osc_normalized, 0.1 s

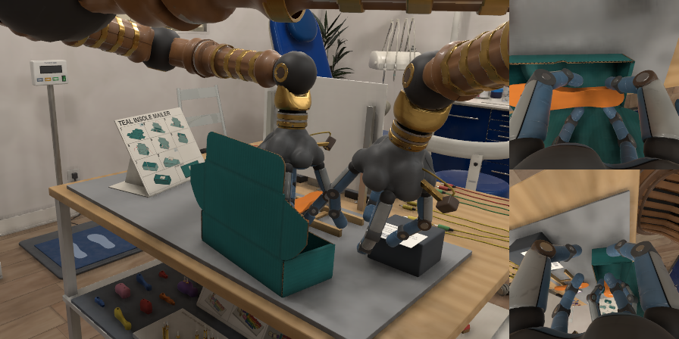R 582 -220 981, 5 34 -94, -60 76 24, 70, tips 0 -45 179, 45 0 179, 0 44 179, -44 0 179. L 550 -43 949, -7 -6 -100, 69 -72 -1, 67, tips 0 41 176, 45 3 176, -2 -46 176, -38 1 175. Base. Camera -35 -683 1308, 59 75 -29, 79 -61 3

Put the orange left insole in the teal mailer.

[0.000, 0.003, 0.001, 0.000, 0.000, 0.000, 0.29, 0.000, 0.000, 0.000, 0.000, 0.000, 0.000, 0.000, 0.000, 0.000, 0.000, 0.000, 0.000, -0.009, 0.002, -0.061, -0.063, 0.001, 0.003, 0.46, 0.000, 0.000, 0.000, 0.000, 0.000, 0.000, 0.000, 0.000, 0.000, 0.000, 0.000, 0.000, 0.000, 0.000, 0.000]
